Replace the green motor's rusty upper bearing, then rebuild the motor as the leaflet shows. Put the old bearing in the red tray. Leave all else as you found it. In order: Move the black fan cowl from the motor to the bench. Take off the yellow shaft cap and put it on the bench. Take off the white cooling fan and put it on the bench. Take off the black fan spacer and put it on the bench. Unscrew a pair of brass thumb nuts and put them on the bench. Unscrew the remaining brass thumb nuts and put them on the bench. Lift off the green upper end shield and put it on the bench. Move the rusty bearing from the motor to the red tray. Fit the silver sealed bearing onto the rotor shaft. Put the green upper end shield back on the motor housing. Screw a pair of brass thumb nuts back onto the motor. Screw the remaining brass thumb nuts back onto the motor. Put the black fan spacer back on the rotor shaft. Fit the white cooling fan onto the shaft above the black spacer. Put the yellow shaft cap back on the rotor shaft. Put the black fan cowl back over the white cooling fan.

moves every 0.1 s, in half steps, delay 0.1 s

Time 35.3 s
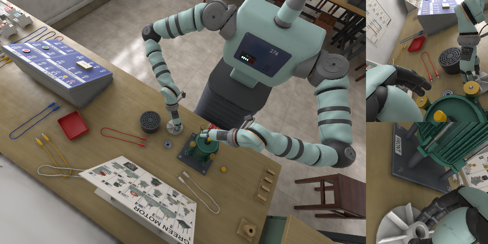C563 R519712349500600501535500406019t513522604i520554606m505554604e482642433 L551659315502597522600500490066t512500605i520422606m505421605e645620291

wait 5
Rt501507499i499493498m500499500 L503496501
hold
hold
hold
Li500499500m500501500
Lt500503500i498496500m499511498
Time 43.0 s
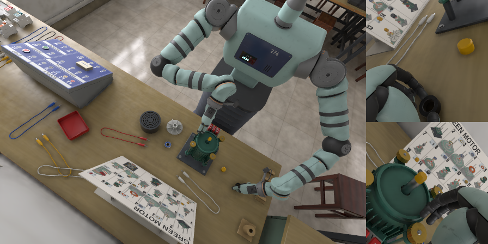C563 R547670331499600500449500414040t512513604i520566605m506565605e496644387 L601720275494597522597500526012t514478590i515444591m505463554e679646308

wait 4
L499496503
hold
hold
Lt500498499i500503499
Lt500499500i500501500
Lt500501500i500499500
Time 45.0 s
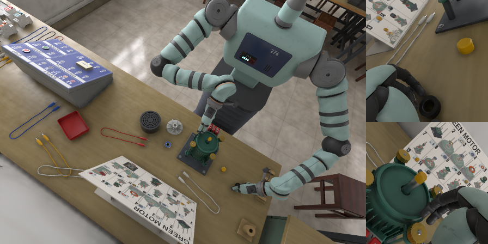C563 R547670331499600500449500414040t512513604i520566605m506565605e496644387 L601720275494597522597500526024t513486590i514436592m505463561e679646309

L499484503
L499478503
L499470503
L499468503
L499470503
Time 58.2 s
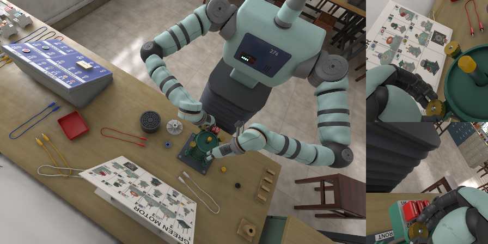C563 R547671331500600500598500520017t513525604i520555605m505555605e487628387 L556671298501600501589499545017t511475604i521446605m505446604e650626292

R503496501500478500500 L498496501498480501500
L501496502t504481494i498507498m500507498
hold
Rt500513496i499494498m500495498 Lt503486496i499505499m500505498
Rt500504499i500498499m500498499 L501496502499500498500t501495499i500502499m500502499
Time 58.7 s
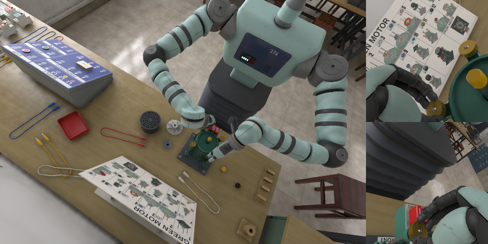C563 R547671331501600500593499538017t513524604i520555605m505554605e490627382 L556670298499600500580500560018t512476604i520446605m505446605e647627293

R502496503501506502500t500499500i500501500m500501500 L501498502499506498500t499501500i501500500m500500499
R502496503501544502500t500499500i500501500m500501500 L501498502502544499500t499501500i500499500m500499500
R501498502500586500500t500499500i500502500m500502500e469520561 L502498503502588499500t500501500i500498500m500498500
R499498503500606500500t500499500i500502500 L502498503500606500500t500501500
R500498504498610501500 L501496502501608502500
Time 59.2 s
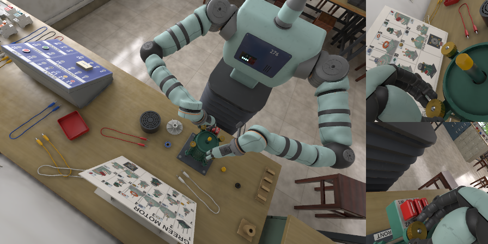C563 R547671331499600501600501494022t513521604i520557605m505556605e486628388 L556671298501600500598499520022t511478604i521443605m505443605e651625292

R500498504497608499500 L500496500501608502500e477504500
R502498503499608498500m500501500e488510538 L500496500501608502500
R501498502499608498500 L500496500503610501500t500501500i500501500
R501496502498608501500 L500496500503610501500
R503498501498610501500t500499500e528538473 L501496502500608500500
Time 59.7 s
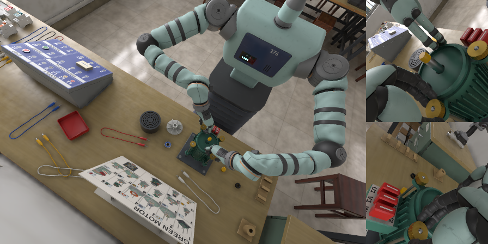C563 R547671331500600501546501411024t513521604i520558605m505558605e481630401 L556671298500600500567500426023t511479604i521443605m505443605e643625292

R503496501498610501500 L502496503500608500500
R502496503498610501500 L502496503499610498500
R501496502498602501500 L501496502499602498500
R502496499498562504500 L501496502499562498500t501500500i499499500m500499500
R504496500499522505500i500501500 L501496502497520499500
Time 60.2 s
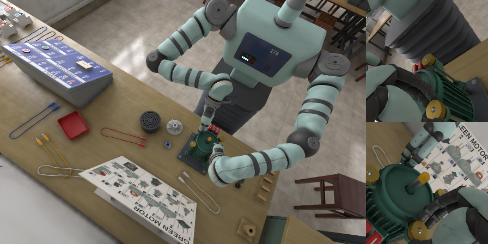C563 R547670331502600500453501412024t513520604i520558605m505558605e492638388 L555670298499600501477501403023t511479604i521444605m505443605e616620298

R503496501499504503500 L502496503497504499500
hold
Li500499500
Rt500503500i500498500m500497500 Lt501497500i500501500m500502500
R501498502500502500500t500505500i500496500m500495500 Lt501495500i500503500m500504500
Rt500501500 L503498501500502500500
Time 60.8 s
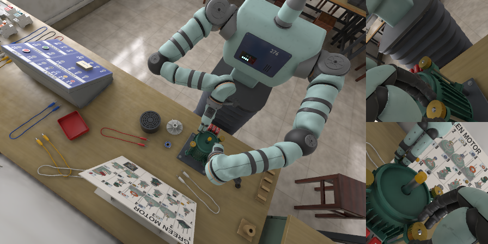C563 R547670331500600500449500414024t513520604i520558605m505557605e493638385 L556670298500600500473500404024t512479604i520443605m505442605e614619299

R504496502t500499500i500496500 Lt500501500i500504500m500503500
R504496502500492500500t500508498i499499500m500498499 L501496502500492500500t501493498i499502499m500502499
R502498503502454499500t501515496i499496498m500494497 L501498502500454500500t501486496i499504499m500505498
R502498503502414499500t502520494i499493497m500491496 L503498501500414500500t502480494i499507498m499508497
R503498501498394501500t501517495i499492498 L504496502500394500500t502482494
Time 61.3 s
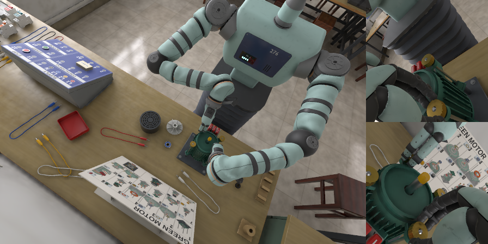C563 R547671331501600501462501408019t513523604i520555605m505554605e491639388 L555671298500600500487500401019t512477604i520445605m506445605e617620298

R503496501497390499500t501517495i499491498 L504496502500390500500t503482494i499509498m499508497
R501496502499390498500i499492498 L504498502499390503500
R501496502499392498500 L504496502499392503500
R501496502499392498500e491474494 L504496502501392502500
R501496502501392497500 L502498503501392502500
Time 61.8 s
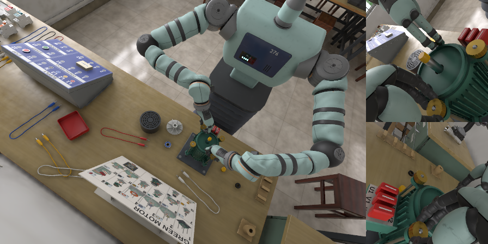C563 R547671331499600501560501420017t513524604i520555605m506554605e481629400 L556670298501600499578498438017t511475604i521445605m504446604e643625292

R501496502501392497500 L502498503501392502500
R501496502499392498500 L503498505501392502500
R501496502499392498500 L500498504498392501500
R502496503500400500500 L499496503498398501500
R502496503500438500500 L499496503498438504500
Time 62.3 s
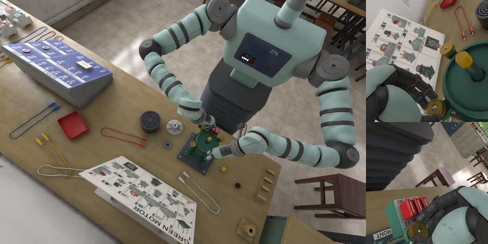C563 R547670331500600500599500511017t513524604i520555605m506554605e486627387 L556671298501600500593499536017t511475604i521445605m504447604e650622291

L498496504497478502500
hold
L499496503500500500500
hold
Rt499517494 Lt505482494i498509497m501506498
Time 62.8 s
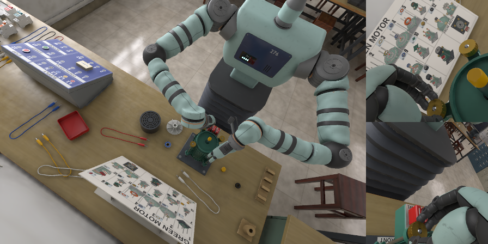C563 R547670331501600500593499538017t514524604i520555605m506553605e490625381 L556670298500600500580500561017t511475604i521445605m504447604e647624292

Rt499513496i499494498m499494498 Lt504486496i498507497m501504498
R502496503500498500500t500504499i500498499m500498499 Lt501495499i499502499m500502499
R502498503500504500500t500499500i500501500m500501500 L499498503500506500500t499500500i500499500m499500500
R501498502501546502500t500499500i500502500 L499498503501544497500t500501500m499499500
R499498503501588502500t500499500i500502500m500502500 L500498504501586497500t500501500i500498501m500498500
R499498503498604501500i500502500m500502500 L500498504500606500500t500502500i500498500m500497500
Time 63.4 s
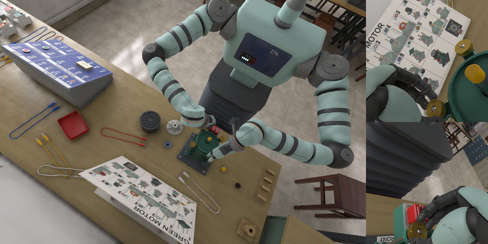C563 R547671331500600501597500524021t513521605i520556605m505555605e488626384 L556671298501600500588499548020t511477604i520444605m504446605e648623291

R499496503497608499500t501499500i500501500e468506566 L500496500501608502500
R500496504497608499500 L500494500501608502500
R500498504499608498500i500499500e486508539 L500496500501608502500
R501498502499608498500m500501500 L500496500503608501500t501501500m501500500
R501496502498608501500 L501496502503608501500m501499500
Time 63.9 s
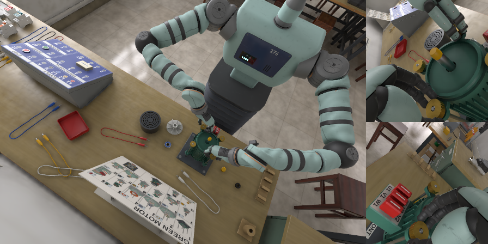C563 R547671331500600501571501429024t514521605i520557605m505557605e480627399 L556671298501600499587499450024t511479604i520442605m504443605e647621291

R503496501498610501500 L499496503502610499500
R502496499498610501500e540538450 L499496503500610500500
R501496502498610501500 L502496503500610500500
R503494501498602504500t499500500i500501500 L502496503499602498500
R503494501498562504500 L501498502498562497500t501500500
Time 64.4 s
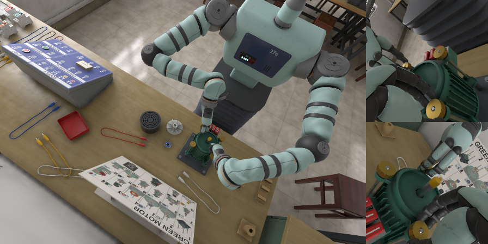C563 R547671331502600502474502403024t514520605i521556605m505558605e488635390 L556670298499600501500501400025t512480604i520442605m505442605e622620296

R503496501498520504500 L501498502496522498500
L502496503
Rm500501500
Rt499503500i500499501m500497500 L502496503500500500500t500498500i500502500m500502500
R503496501500502500500t499505500i500497501m500495500 Lt500496500i500504500m500504500
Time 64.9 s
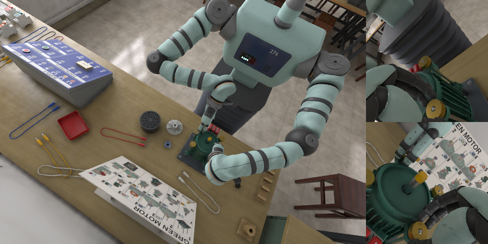C563 R547671331500600500449500414024t513520605i520557605m505558605e492636384 L555670298500600500473500404025t513480604i520442605m505442605e614618299

Ri500496500 L504498502500502500500t500496500i500504500
Rt500504499i499498499m500499499 Lt500499500i499500500m500499500
R501496502500492500500t501511497i499496499m500496498 L501496502500492500500t501493498i499502499m500501499
R501498502500454500500t502516495i499494498m500494497 L501496502500454500500t501486496i499505498m500505498
R501498502500414500500t501513496i499496499m500495498 L502498503500414500500t502482494i499508497m500508497
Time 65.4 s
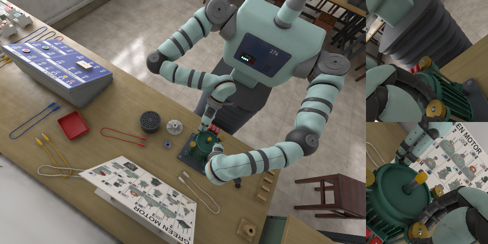C563 R547670331500600500450500413019t513523605i520555605m505555605e492636384 L555670298500600500474500403021t513477604i520444605m505444605e614618299

R501496502500394500500t501514496i499495498 L504498502500396500500t502485495i499507498m500506498
R501496502497390499500t500515495i499494498m500494498 L504496502501392502500t502483494i499507498
R501496502499390498500t501517494m499493497 L504496502501390502500
R501496502499390498500i499493498 L504498502501390502500t503484495
R500496500498392497500t501516495 L501498502499390503500m500506498
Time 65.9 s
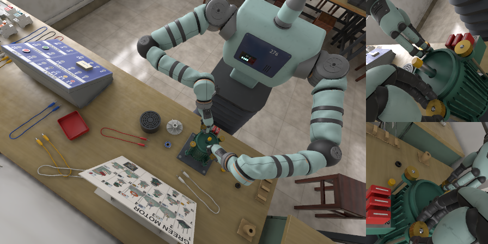C563 R547671331499600502542502409017t513525604i520555605m505555605e481630399 L556670298501600499563499423018t512475604i520445604m505445604e639623292

R502496499501392497500e507486473 L501498502498390501500
R502496499501392497500 L502498503501392502500
R502496499501392497500 L502498503501394502500
R503496501499392498500 L502498503499394503500
R503496501499398498500 L501496502498398504500
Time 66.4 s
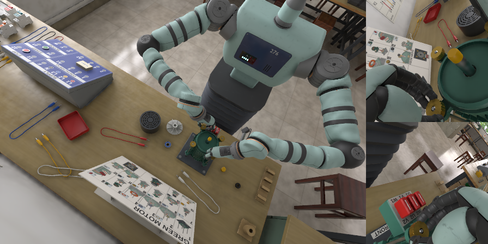C563 R547671331499600500599501490017t513525604i520555605m504555604e484626391 L556670298502600500599498516018t512475604i520445604m505445604e651618290

R504494500500436500500 L499496503498436504500
L499496503498478501500
Rt499516495
hold
Rt498512496i499494498m501495498 Lt502488497i499505499m500505499
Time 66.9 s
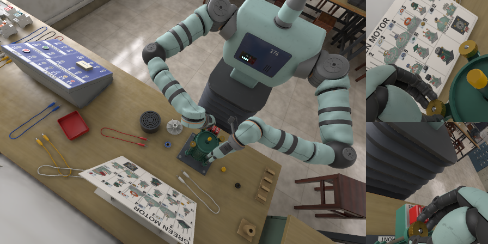C563 R547670331500600500593500537017t514525604i520555605m504554604e489624381 L556670298500600500579500561018t513475604i520445604m505446604e646620291

R504496502500498500500t500504499i500498500m500498500 Lt501496499i500502500m500502500
R504496502500504500500t500499500i500501500m500501500 L501498502499506498500t500501500i500499500m500499500
R501496502500544500500i500502500m499501500 L501498502499546498500t500501500i500499500
R501498502500588500500t500499500i500502500m500502500 L502500503502588499500t500501500i500498500m500498500
R502498503500606500500 L502498503502604499500i500499500
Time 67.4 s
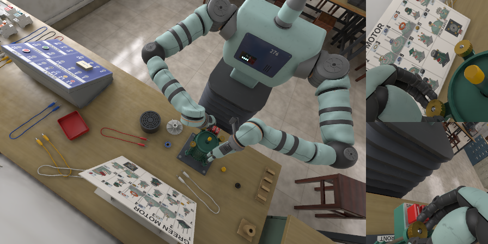C563 R547670331499600500597500524020t514522604i520556605m504555604e487625384 L556670298501600500588499548021t513477604i521444605m505444605e648620291

R500496504500608500500 L500496500500608500500
R500496504499608498500 L501494497501608502500
R502498503497608499500e487506536 L500494500502608503500i500501500m500501499
R502498503498608501500 L501496502503608501500i500502500
R503496501497608499500 L501498502503610501500
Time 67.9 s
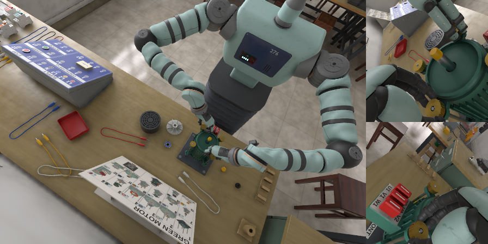C563 R547671331499600501571502429022t514521604i520557605m505557605e480624399 L556670298501600499587499450023t513478604i521443605m505443605e647618290

R502496499497610499500 L499496503501610502500
R501496502498610501500 L499496503500608500500
R503496501498610501500t500499500 L501496502499608498500
R503496501499602503500 L501496502499602498500
R503496501498562504500t499499500i500501500m500501500 L501496502499564498500
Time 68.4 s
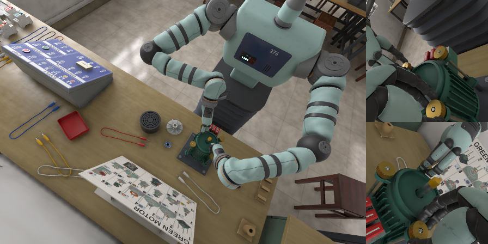C563 R547671331501600501474502403022t514521604i520557605m505557605e487632389 L556670298499600501501501400022t513478604i521444605m505443604e622619296

R503496501498520504500
R503496501 L504496502497504499500t500499499i500500499
hold
hold
Rt499503500i500498500m501498500 L501498502t500501501i499500501m500500501
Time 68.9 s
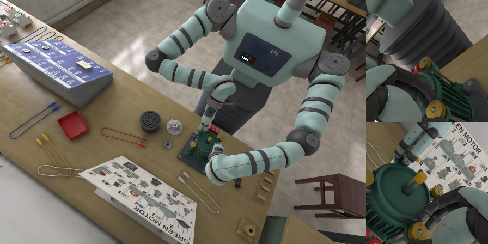C563 R547670331500600500449500414024t513520604i520558605m505558605e492632383 L556670298500600500473500404022t513478604i521444604m505443604e614618299

R501498502500502500500t499505500i500496500m501496500 L501498502499502498500t500502501i499502501m500503501
Rt500501500i500496500
R501498502500494500500t500502499i500501500m500501500 L502498503500492500500t500497500i499500500m501500500
R501498502500454500500t501509497i499498499m500498499 L501498502500454500500t501490498i499503499m500502499
R501498502500412500500t501517495i499495498m499495498 L503498501500414500500t502483495i499506498m500506497
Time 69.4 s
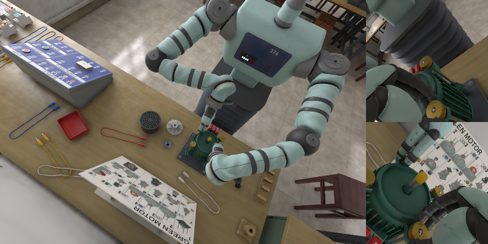C563 R547671331500600501454501411021t513522604i520556605m506556605e491632383 L555670298500600500479500402022t512479604i519444605m506445605e614618299

R501496502500394500500t501518494i499492497m499493497 L503498501498394501500t502482495i499508498m499508497
R501496502500390500500t500517495i499493498 L503496501498390501500t503483495i499509498m499508497e603510473
R501496502499390498500i499493498m500493497 L504496502501392502500t503483495
R500496500498392497500 L501498502502390503500i499509497
R499496498498392497500e493474497 L503498501499390503500
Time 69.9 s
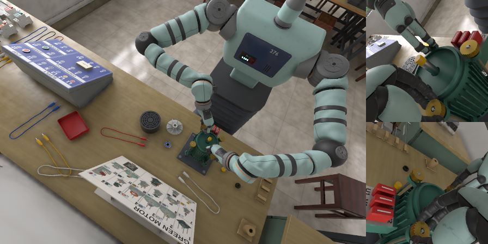C563 R547671331499600502551502414017t513525604i520555604m504555604e480627398 L556671298502600499571498430018t512476604i520446605m504446604e639620292

R501494497499392498500 L504498502499392503500
R502496499499394498500 L502498503501396502500
R502496499501396497500 L502498503501398502500
R502496499502394499500 L502498503499394503500
R503494501502398499500t499516495 L501496502499396503500
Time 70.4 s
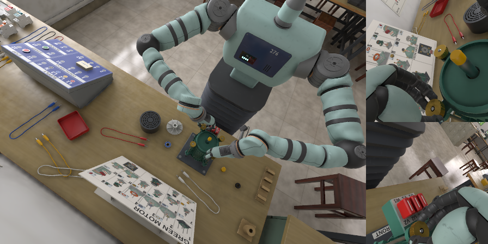C563 R547671331499600500600501498017t514525604i520555604m505555604e483623391 L556671298502600500597498524017t512475604i520446605m504446604e650614290

R504494500500432500500 L501496502499432503500
R504496500500474500500
L499496503497496499500
R504496502500500500500t498516495
hold
